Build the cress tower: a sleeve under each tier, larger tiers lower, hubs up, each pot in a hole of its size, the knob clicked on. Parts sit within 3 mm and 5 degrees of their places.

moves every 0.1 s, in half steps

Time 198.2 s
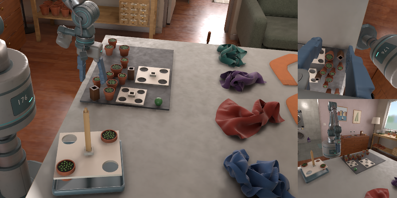C535 R447669519493600500402493518066e384541537

R528500617502470499500
R528500617502470499500
R528504617503472501500
R531506618504472500500
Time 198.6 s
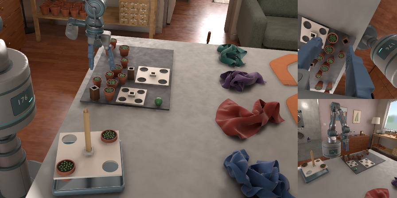C535 R452669540493600498400493501066e387541546

R530510616504472500500
R528512617502474499500
R527520615502474499500
R527526615502474499500
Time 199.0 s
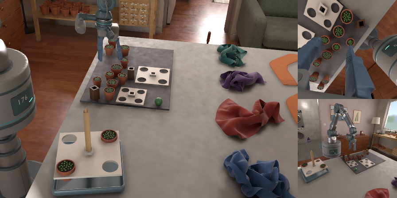C535 R459672566493600497402493480066e393545556

R526538607502476499500
R524552599502478499500
R518560576504482498500
R511560548504486498500
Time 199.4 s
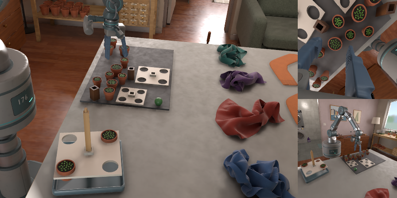C535 R463680584493600496406492466066e402552566

R503542521502490499500
R501522506
hold
hold
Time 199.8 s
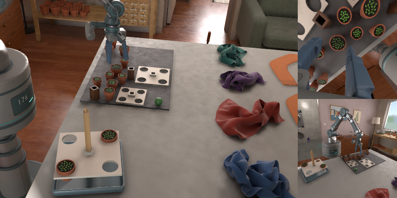C535 R464688588493600496408492461066e406555569

R498498501502500499500
hold
hold
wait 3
R496496495
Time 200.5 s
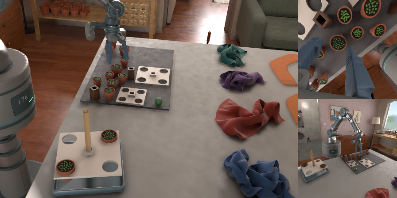C535 R464688588494600497408493461066e406555568

hold
hold
hold
R499514498
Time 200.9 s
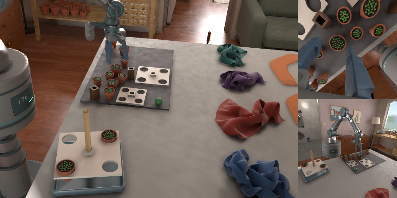C535 R464688588494600497408493461066e406555568

R499530498
R497542499
R497538499
R497530499
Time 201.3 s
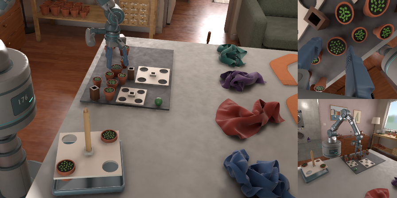C535 R464696588493600497408493461066e410559570

R497518499
R500508500
hold
R500498500
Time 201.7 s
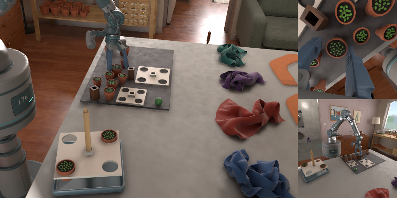C535 R464698588494600497408493461066e412561570

hold
R499498498500500500477
hold
hold
hold
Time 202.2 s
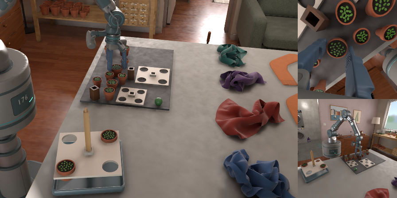C535 R465699588494600497408493461055e412561570

hold
hold
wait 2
R497474499
R496448495500502500500
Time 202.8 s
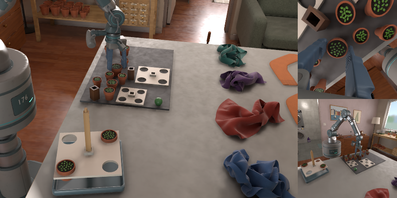C535 R465696588493600497408493461054e411560570

R494418483500506500500
R490406465500510500500
R485406441500510500500
R481418421500512500500
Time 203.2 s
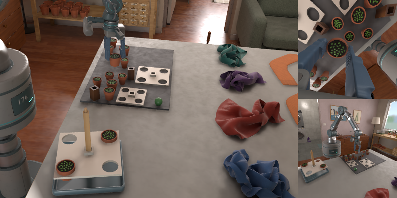C535 R463679580494600498406493466054e401551564

R476438405500512500500
R476452396500512500500
R472466389498512501500
R472474387498514501500
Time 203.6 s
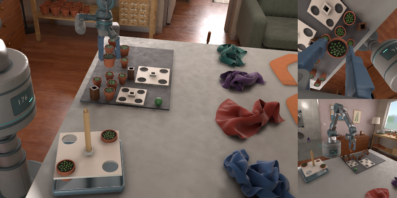C535 R458670559494600499403494475054e392544553

R471484386498514501500
R473490385498514501500
R472496383498514501500
R473500385498514501500
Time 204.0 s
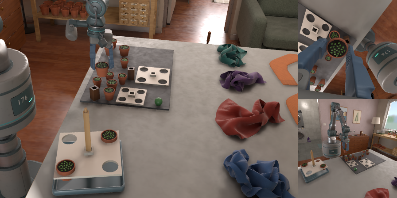C535 R454668539493600500402493483054e387541544

R471504386498514501500
R471506386498514501500
R470506384497514499500
R473508385497512499500
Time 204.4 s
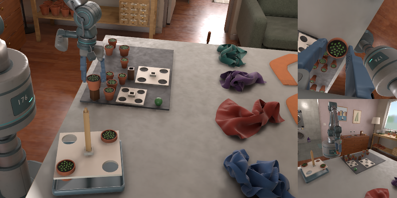C535 R448670516493600501400493493054e385541535

R473508385498512501500
R473510387498514501500
R473510385498514501500
R473510385497512499500
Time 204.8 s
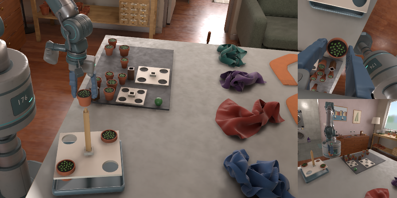C535 R443672493493600501400493502054e386543525

R473510387497512499500
R473512387497512499500
R474514388498512501500
R474516393498510501500
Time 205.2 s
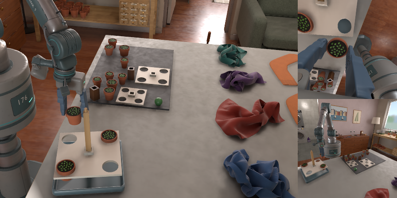C535 R438674468493600502401493511054e386547514

R479516413496508502500
R484514437496506500500
R492508468
R497502488
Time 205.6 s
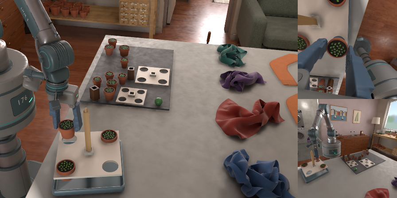C535 R435677456493600501401493515054e387551506

R500500500500500500500
hold
R499498503
hold
hold
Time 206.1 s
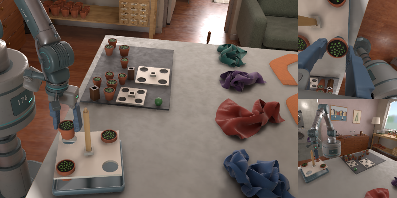C535 R435677456493600501401493515054e387551506

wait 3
R500516504
R499538507
R499552507
R500548504
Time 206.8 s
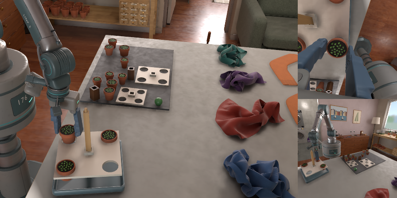C535 R435684457493600501401493515054e390554503

R500534504
R497520504
R499506503
hold
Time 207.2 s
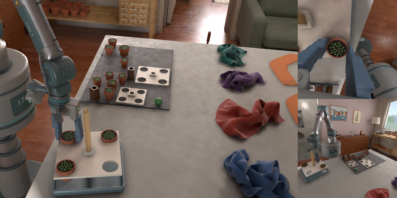C535 R435689457493600501401493515054e392556501

R499498503
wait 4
R500496504
R501496506
hold
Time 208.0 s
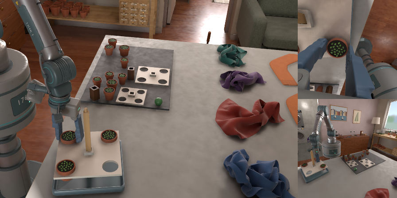C535 R436690457493600501401493515054e392556502

hold
hold
R496498502500500500512
hold
hold
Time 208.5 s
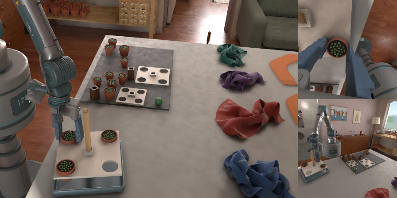C535 R435690457493600501401493515059e392556502

hold
hold
hold
R498486505
R498464510500498500500
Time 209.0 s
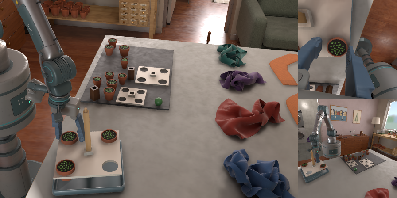C535 R435688458493600501401493515066e392556502

R503454534500496500500
R511462570499492498500
R518478604500488500500
R522486618500486500500
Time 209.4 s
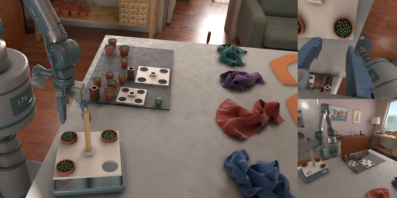C535 R437682469493600501401493510066e390550511

R524490617500486500500
R524494617500484500500
R522496618502484499500
R523498620502484499500
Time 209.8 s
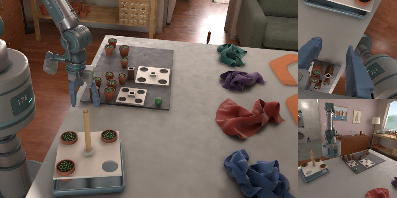C535 R442681493493600499400493499066e390546523

R522498618502484499500
R525498619502482499500
R524500617503482501500
R524500617503482501500
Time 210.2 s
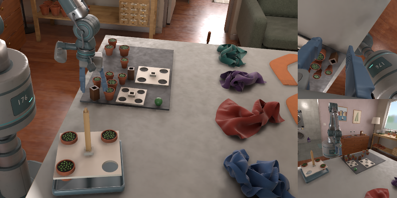C535 R447681516493600498401493487066e392545534

R524500617502482499500
R525500619502482499500
R525500619502482499500
R524502617502482499500
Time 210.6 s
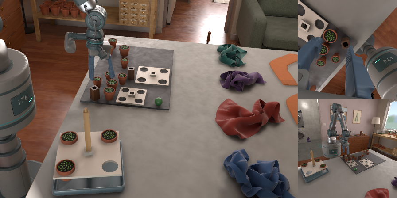C535 R452682540493600497403492475066e395545545

R524502617502480499500
R524504617502480499500
R524504617502482499500
R526502616504482498500
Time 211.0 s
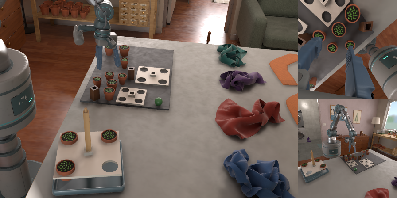C535 R457683566494600496408492461066e398548556

R524502617504482500500
R523502615503482501500
R523504615502482499500
R526504616502482499500
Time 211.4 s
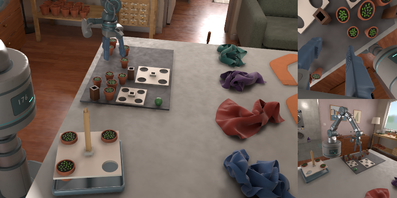C535 R462684589494600495414492450066e402552567

R526504616502482499500
R526506616502484499500
R523506615502484499500
R523506615502486499500
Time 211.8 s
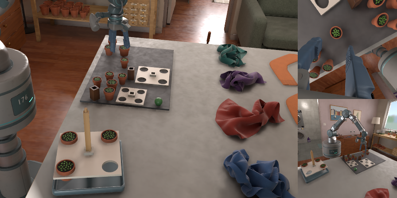C535 R466685613494600494420492440066e406559579

R523508615504486498500
R524510612504486498500
R520510599502488499500
R516510576502490499500
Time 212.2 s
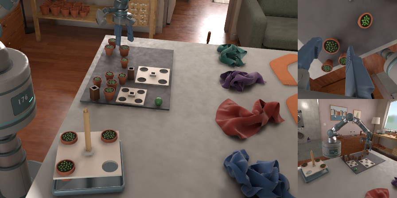C535 R471687635494600494426492433066e409569591

R509508549502494499500
R504504522
hold
hold
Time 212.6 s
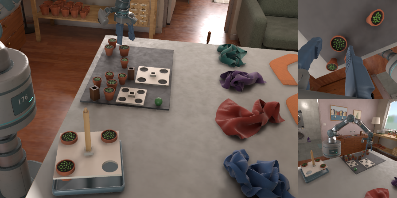C535 R472688639495600495427493432066e411573595

hold
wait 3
R496496497
R497496495
hold
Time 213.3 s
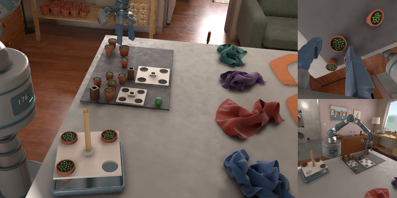C535 R472688639495600495427493432066e410572595

hold
hold
R496512500
R496528500
R496540500
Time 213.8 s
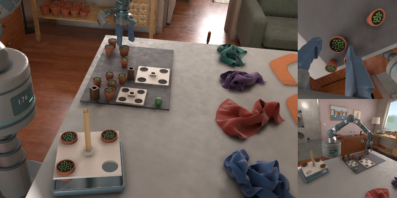C535 R472691639495600495427493432066e411574595

R498536501
R497528499
R497518499
R497508499
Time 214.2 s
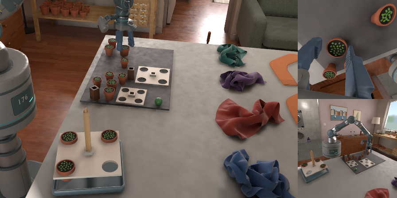C535 R472698639495600495427493432066e413577597

R500500500
hold
R498496501500500500477
hold
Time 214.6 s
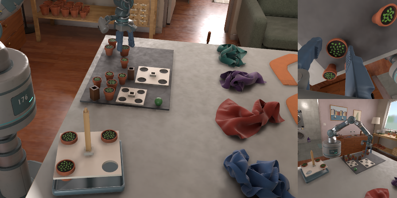C535 R472698639495600495427493432066e413578597

hold
R499498498
hold
hold
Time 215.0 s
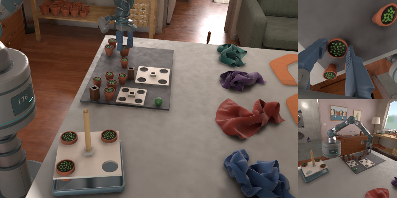C535 R472698639495600495427493432054e413578597

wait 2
R505476496
R515454489
R529432467502502499500
R536426439500504500500
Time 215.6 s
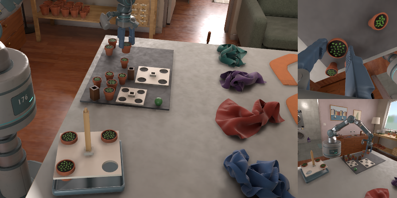C535 R475691637495600495427493432054e413575594

R534432413500506500500
R525444398500506500500
R514456389
R508462386499504498500
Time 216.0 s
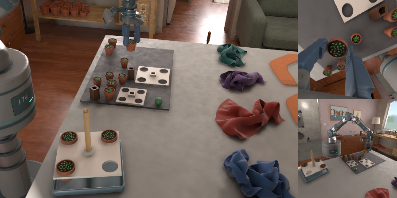C535 R481680618495600496424494435054e412566582

R503468384497506499500
R501474380498506501500
R499478381498506501500
R497480380498506501500
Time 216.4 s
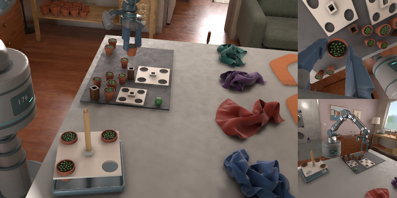C535 R482675594495600496422493438054e410559570

R495480381498506501500
R494484379500506500500
R492486380500506500500
R492488380498506501500
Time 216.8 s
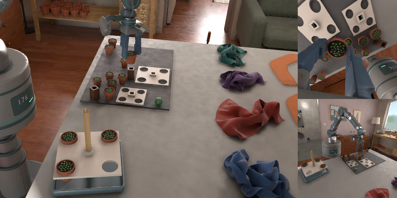C535 R482673573495600497420494441054e408555558

R491488381498506501500
R490490379498506501500
R490490379499508498500
R490490379499508498500
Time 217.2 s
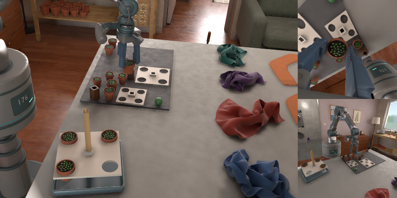C535 R481671549494600497417493444054e406553547

R488492380497506499500
R490492379498506501500
R490492379498506501500
R490494379500506500500
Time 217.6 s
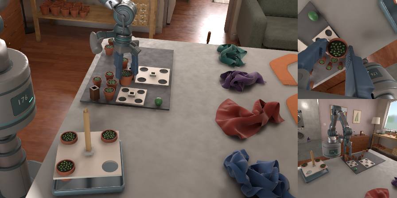C535 R479670522494600497414493449054e405553537

R488494380497506499500
R489494382497506499500
R489494382498506501500
R491494381500506500500
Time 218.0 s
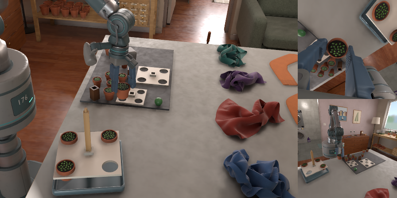C535 R477669498494600497413493452054e405555526

R491496381500508500500
R491496381497508499500
R489498382497506499500
R489500382497504499500
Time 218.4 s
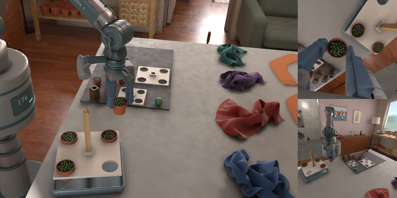C535 R476669476494600498410493456054e406560514

R489502382497506499500
R491502383498506501500
R491504383500506500500
R491508383499504498500
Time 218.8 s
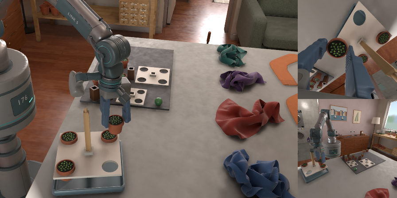C535 R474670449493600498409493460054e408568501

R490514385497504499500
R490520394497504499500
R493528419497504499500
R494532445497504499500
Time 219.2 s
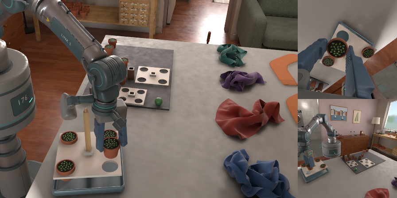C535 R473674427493600498408493462054e409581489

R497520475
hold
hold
hold
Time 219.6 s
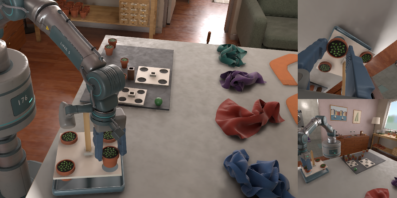C535 R473677424494600497407493463054e410584487

hold
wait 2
R499496507
hold
R499496507
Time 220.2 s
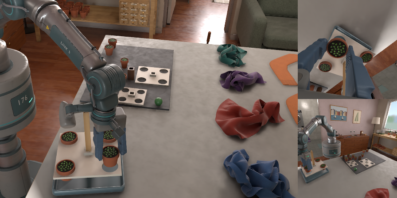C535 R473677424494600497407493463054e410584487

hold
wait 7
R499518503
R496538502
R496554502
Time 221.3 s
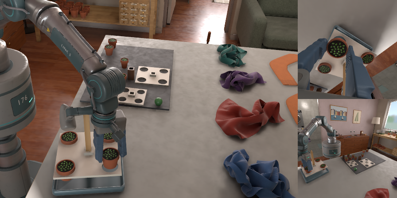C535 R473681425493600498407493463054e411585487

R498548501
R499536503
R498520505
R499506503
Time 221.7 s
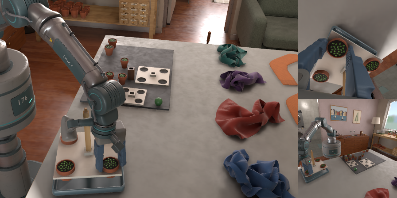C535 R473689424493600497407493463054e412589486

hold
hold
R497496504
hold
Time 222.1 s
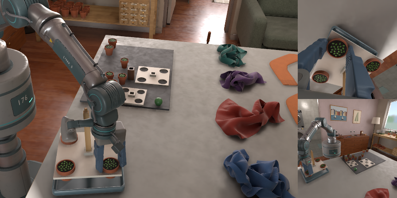C535 R473690424494600497407493463054e412589485

hold
R499498503500500500512
hold
hold
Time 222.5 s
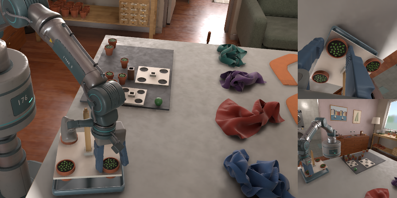C535 R473690424494600497407493463062e412589485

hold
R499484503
R499460503
R511432508496502497500
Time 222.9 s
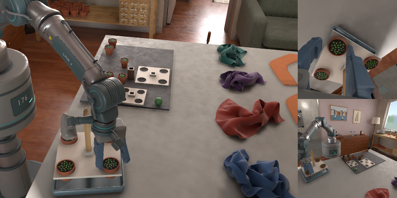C535 R473686424494600497407493463066e411587486

R529412520491504495500
R542410542489506494500
R546418569487506495500
R537438593487508495475
